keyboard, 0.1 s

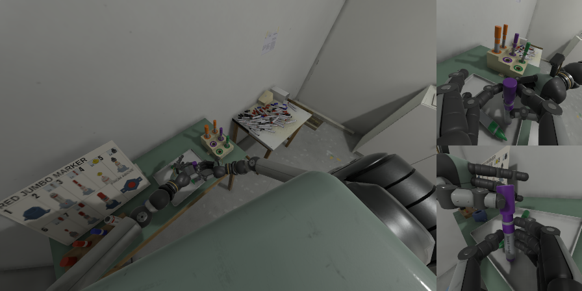R -104 732 339, -99 17 -3, 0 17 99, 15, tips 0 -17 144, 23 16 146, 0 16 146, -23 14 146. L -123 669 344, 45 36 82, 89 -10 -44, 18, tips 0 19 144, 23 -77 145, 0 -16 147, -23 -77 145. Base. Camera 806, 0 82 57, 100 0 0

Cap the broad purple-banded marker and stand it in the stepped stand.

R> x14 L> x15
